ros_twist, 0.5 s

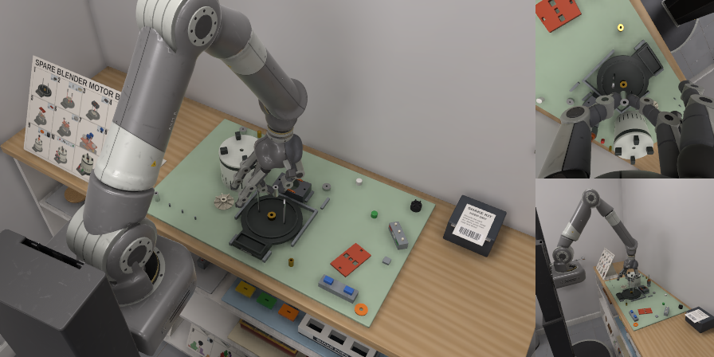R 500 -99 173, -4 6 -100, -64 77 7, 7, tips 0 -18 176, 30 97 176, 0 13 178, -30 97 176. Base. Camera -338 -505 1197, 61 31 -73, 43 -90 -2

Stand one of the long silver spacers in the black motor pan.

twist: {linear: {x: 0.010, y: -0.036, z: -0.020}, angular: {x: -0.01, y: 0.02, z: 0.02}}
gripper: {position: 0.000}
thumb: {thumb_x: 0.000, thumb_y: 0.000, thumb_z: 0.000}
index: {index_x: 0.000, index_y: 0.000, index_z: 0.000}
middle: {middle_x: 0.000, middle_y: 0.000, middle_z: 0.000}
ring: {ring_x: 0.000, ring_y: 0.000, ring_z: 0.000}
cmd_vel: {linear: {x: 0.000, y: 0.000}, angular: {z: 0.000}}
